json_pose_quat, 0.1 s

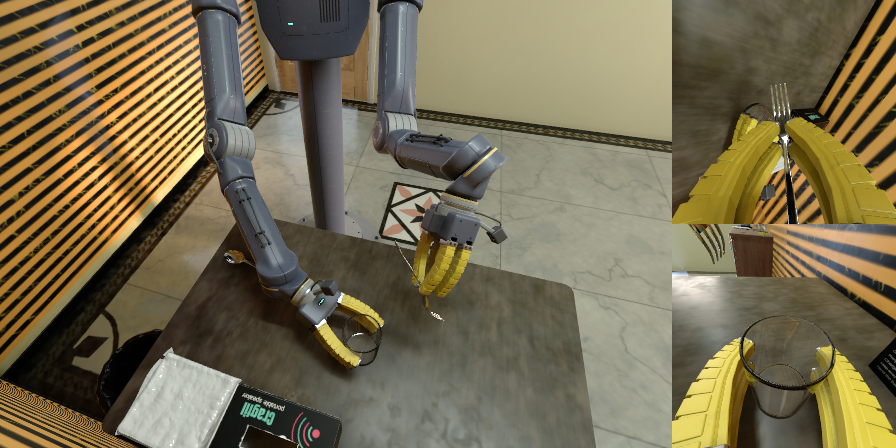R 836 45 47, 60 72 -34, 77 -64 -1, 72. L 796 159 181, 56 -35 -76, 83 15 54, 5. Camera 1103 -15 742, -66 3 -75, 8 100 -4
{"right": {"position": [0.836, 0.045, 0.047], "rotation": [0.245, -0.743, -0.344, -0.520], "gripper": 0.072}, "left": {"position": [0.796, 0.159, 0.181], "rotation": [0.342, 0.647, 0.678, 0.071], "gripper": 0.005}}

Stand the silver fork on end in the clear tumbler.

{"right": {"position": [0.836, 0.044, 0.047], "rotation": [0.245, -0.743, -0.344, -0.519], "gripper": 0.066}, "left": {"position": [0.807, 0.115, 0.194], "rotation": [0.337, 0.587, 0.735, -0.031]}}
